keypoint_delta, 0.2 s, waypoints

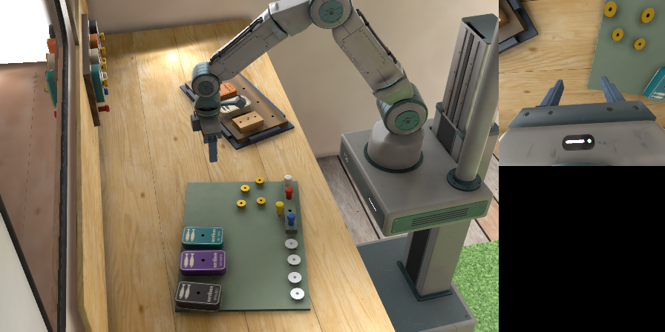R -117 1065 1282, 0 100 0, 25 0 -97, 72. Base. Camera 1174, -1 66 75, 100 1 0

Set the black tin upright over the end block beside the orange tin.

R497500442507500499497499497 B500500500
